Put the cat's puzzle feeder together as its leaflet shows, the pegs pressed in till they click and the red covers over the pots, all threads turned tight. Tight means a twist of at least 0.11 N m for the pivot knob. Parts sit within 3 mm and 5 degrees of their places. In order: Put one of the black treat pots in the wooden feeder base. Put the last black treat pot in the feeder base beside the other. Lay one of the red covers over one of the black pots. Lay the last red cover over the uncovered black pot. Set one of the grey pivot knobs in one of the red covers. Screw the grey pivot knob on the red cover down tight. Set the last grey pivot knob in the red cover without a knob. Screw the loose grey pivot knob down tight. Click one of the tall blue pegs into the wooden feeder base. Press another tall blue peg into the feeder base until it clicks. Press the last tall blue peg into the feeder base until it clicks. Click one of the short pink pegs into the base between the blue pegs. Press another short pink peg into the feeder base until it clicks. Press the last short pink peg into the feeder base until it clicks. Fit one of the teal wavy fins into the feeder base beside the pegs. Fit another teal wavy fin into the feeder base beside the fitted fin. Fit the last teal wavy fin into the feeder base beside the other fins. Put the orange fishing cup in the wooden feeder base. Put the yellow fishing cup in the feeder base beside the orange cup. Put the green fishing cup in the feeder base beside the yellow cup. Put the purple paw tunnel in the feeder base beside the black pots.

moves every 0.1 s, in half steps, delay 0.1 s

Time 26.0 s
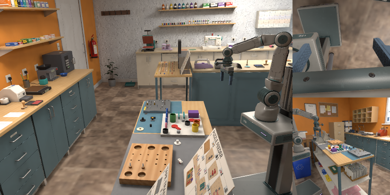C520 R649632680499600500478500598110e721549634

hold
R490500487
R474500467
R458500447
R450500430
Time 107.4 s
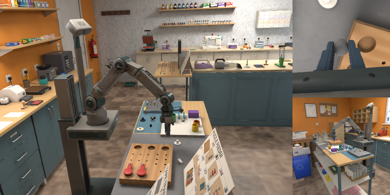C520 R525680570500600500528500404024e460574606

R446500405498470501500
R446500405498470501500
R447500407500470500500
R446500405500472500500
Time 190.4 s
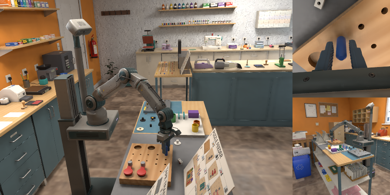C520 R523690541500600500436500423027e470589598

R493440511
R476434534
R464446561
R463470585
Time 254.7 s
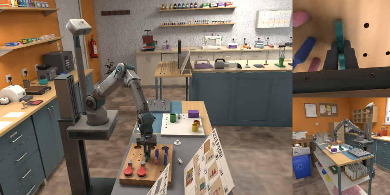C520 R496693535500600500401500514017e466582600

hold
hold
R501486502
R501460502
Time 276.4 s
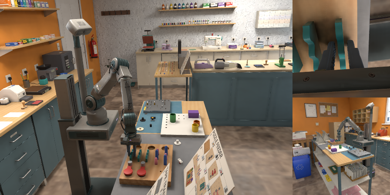C520 R474693538500600500401500515020e458575601

R500486500
R500460500
R509438508500498500500
R525428526497492500500
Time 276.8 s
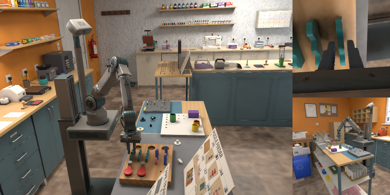C520 R474688539500600500401500514020e457573603

R546440545496488501500e493470559
R563464560494484502500e504480560
R575484569493480501500e509488557
R576494570494480499500
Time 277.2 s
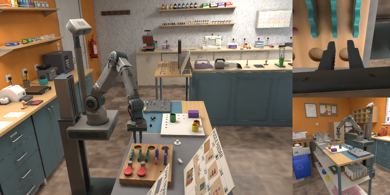C520 R488677551500600495400500502020e456566618

R574500571494480499500
R577500572492480499500
R577500572492478499500
R575500573493478498500
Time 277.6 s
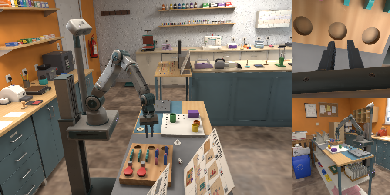C520 R505676567501599490401500486020e459566628

R575500573494480499500
R577500572493480498500
R577500572493480498540
R576500570493480498500
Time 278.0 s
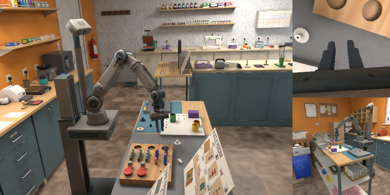C520 R521676582504599485404500471035e463568637

R577498572495480497500
R577500572495480497500
R577498572493480495500
R578500573493480495500
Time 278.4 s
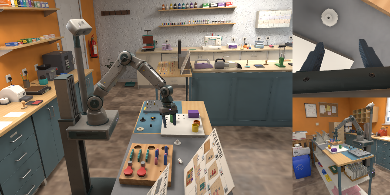C520 R536676596508598482409500459060e467571643

R578498573495480497500
R579500570495480497500
R579500570493478495500
R578500573493478495500
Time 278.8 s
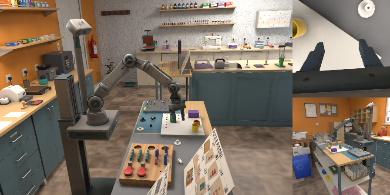C520 R556676613514597479418500443060e474578652

R578498573493480495500
R578498573495480494500
R577502572495480494500
R576506570495480494500
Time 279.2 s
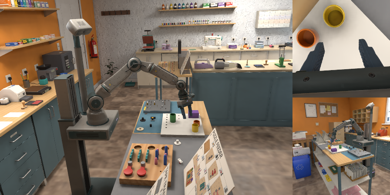C520 R571676627520595478426500433060e479585656

R566514560496484495500
R546524542498488497500
R526524523
R512512509500496497500
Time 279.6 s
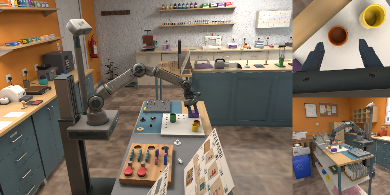C520 R584680639525594478434499425060e485596660

hold
R499500498
hold
R502508499
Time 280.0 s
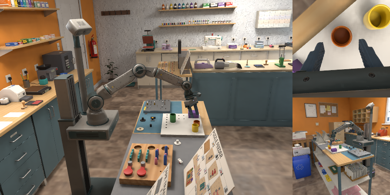C520 R584681639526594478435500424060e486597660

R505522493
R508534491
R510540490
R511540491
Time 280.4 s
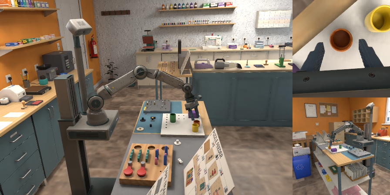C520 R586687638526594478435500424060e488601659

R511538491
R508526494
R503512498
hold
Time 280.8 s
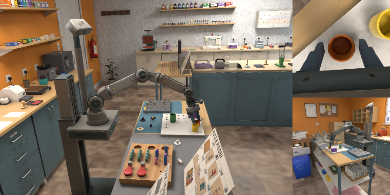C520 R588693636526594478435500424060e491606658

hold
R499500498500502500478
hold
R500500500500500500500
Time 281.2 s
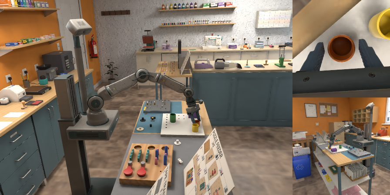C520 R588693636526594478434500425045e491606658

hold
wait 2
R500472500500500500490
R499440498
R488414491
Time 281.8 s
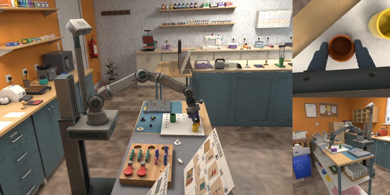C520 R588689636526594478434500425044e489603658

R472410481
R450428466e456426499
R429452449
R416478442498502501500
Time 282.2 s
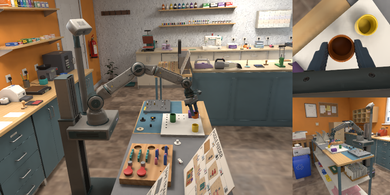C520 R582674632526594478434501425044e483592657

R412492437
R410500438501502502500
R410500438501502502500
R412500437
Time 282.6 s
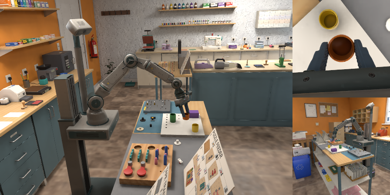C520 R560671618526594478433501426044e469573653

R412500437
R412500437500502500500
R412500437
R412500437500502503500
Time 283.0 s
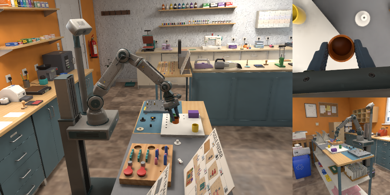C520 R541671604526594477433501426044e458564646

R412500437500502503500
R412500437
R410500438500502500500
R413500439
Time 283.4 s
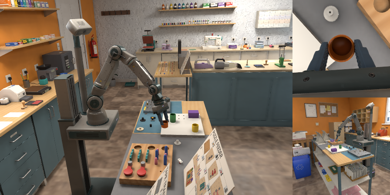C520 R524671592525594477432500427044e450559640

R413500439500502500500
R412500437
R412500437501502502500
R413506439
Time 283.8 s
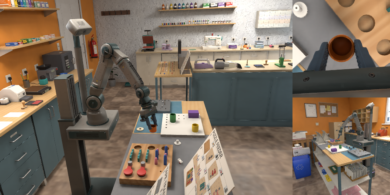C520 R502671577525594476431500428044e437554631

R417516440500502500500
R429540449
R443562461
R469568476
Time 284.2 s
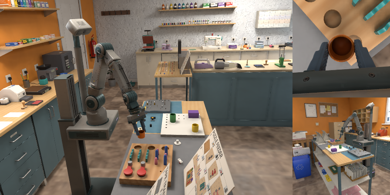C520 R485677565525594476430501429044e434555620

R488558491
R497534500
hold
hold
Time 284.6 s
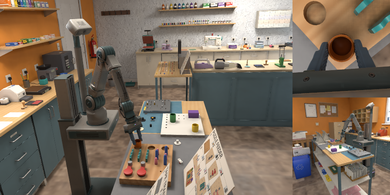C520 R482687563524594476430500429044e437557613

hold
R500500500
R500504500
R497508500
R497510500
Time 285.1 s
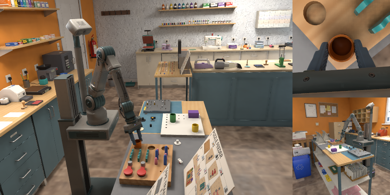C520 R482688563524594476430500429044e437558613

R500510500
R500508500
R498506501
R500504503
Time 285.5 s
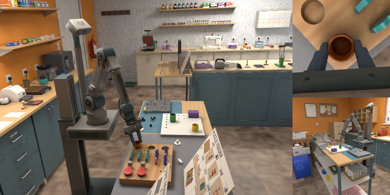C520 R481690563524594476430500429044e437558611

R501502502
R503502500
R502502499
hold
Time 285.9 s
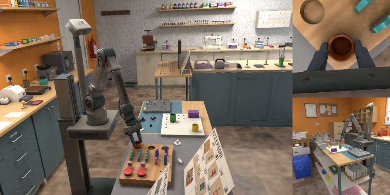C520 R482690563524594476430500429044e438559610

R499502498
R497502500
R498502501
R500504503
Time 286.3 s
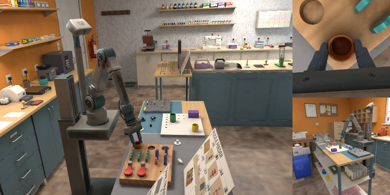C520 R481691563524594476430500429044e437559610

R500508500
R500510500
R500510500
R500508500
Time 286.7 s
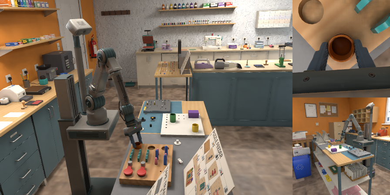C520 R481693563524594476430500429044e438560608

hold
hold
R500500500500500500512
hold
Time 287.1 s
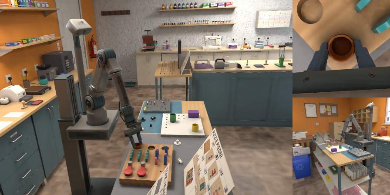C520 R481693563524594476430500429045e438560608

hold
hold
R500494500
R500470500
R505446503
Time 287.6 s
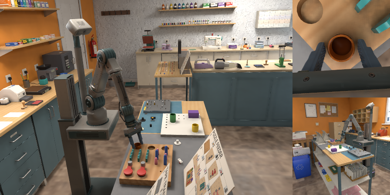C520 R481692563524594476430500429056e437559610

R521430514501500502500
R543430525
R567450539502498503500
R583474547504496505500
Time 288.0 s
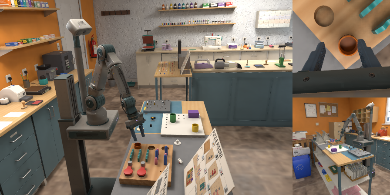C520 R486679566524594477430500429056e436555622

R590492549
R591500551502498503500
R589500552502496503500
R589500552502496503500
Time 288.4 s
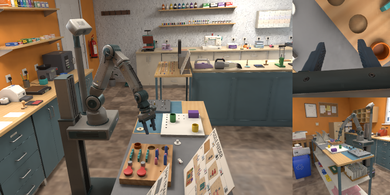C520 R505676577522595480432500427056e446558630

R591500553502496503500
R591500553502496503505
R591500551504496505500
R591500551
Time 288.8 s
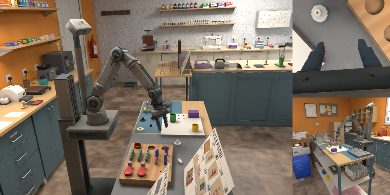C520 R528676589519596482434500425061e460565637

R589502552504496502500
R589500552504496502500
R591500551502496503500
R592500552502498503500
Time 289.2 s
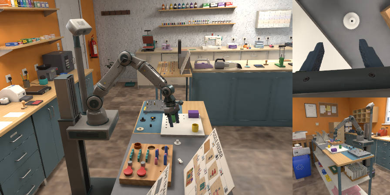C520 R545676599518597485436500423061e468572640

R592500552502498503500
R589502552502496503500
R588508550504496502500
R580514544
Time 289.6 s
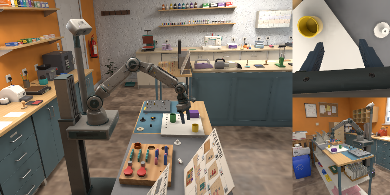C520 R566676610515598487438499422061e480584643

R558524531501498502500
R535530521
R517520509
hold
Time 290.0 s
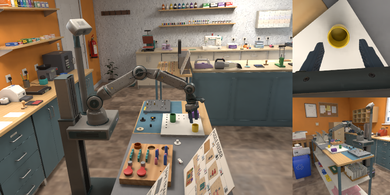C520 R579682618513599489439499421061e489599644

hold
hold
R503522498
R506542495
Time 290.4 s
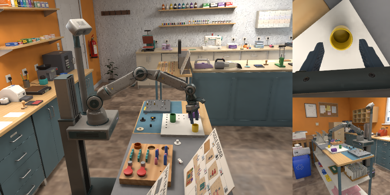C520 R580682618514598489439500421061e490600643

R508550494
R505542493
R502524496
hold
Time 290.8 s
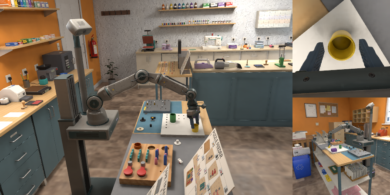C520 R581692617513598489439500421061e492605642

hold
R498500501500500500477
R500500500
hold
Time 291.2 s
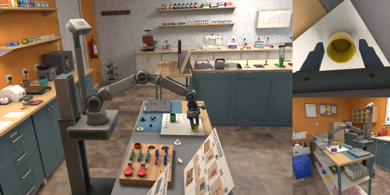C520 R581692617514598489439500421044e492604642

hold
hold
hold
R500470500502500499490
R497438500
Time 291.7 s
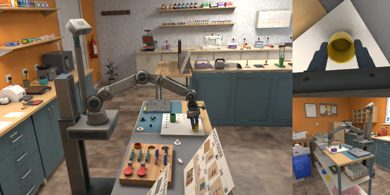C520 R581692617513599489439500421044e492605642

R485412491500500500500e478456502
R471408480e468444502
R449428461
R425456444
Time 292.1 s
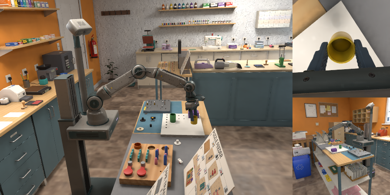C520 R575672612514598489439500421044e484591642

R414480436
R411492435
R411498435
R410500434
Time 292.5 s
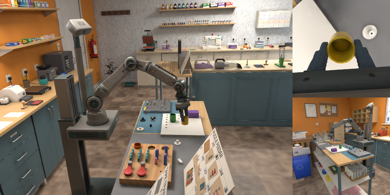C520 R558670600514598489439500421044e476579639

R410500434501502502500
R410500434
R410500434
R410500434
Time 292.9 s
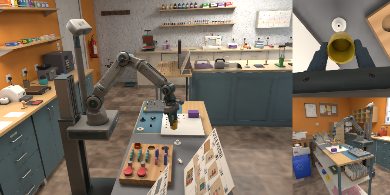C520 R535670584514598490438501421044e462568631

R411500435
R412500434
R412506434500502500500
R414514436
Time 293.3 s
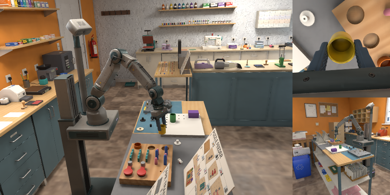C520 R518670571514598490438501422044e455564627

R425538444
R441562457
R466570476
R488560491
